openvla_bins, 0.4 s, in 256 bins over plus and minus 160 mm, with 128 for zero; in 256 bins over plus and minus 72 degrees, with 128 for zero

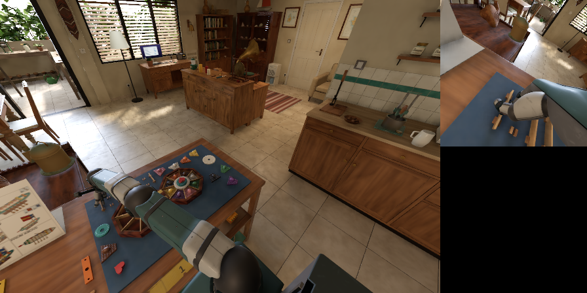R -617 301 862, 2 94 34, -59 -27 76, 0, tips 51 44 117, 20 45 119, 5 40 64. Base. Camera 1650, 0 -79 -61

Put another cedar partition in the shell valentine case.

127 136 133 128 128 128 0 128 130 127 128 128 128 128 128 128 128 128 128
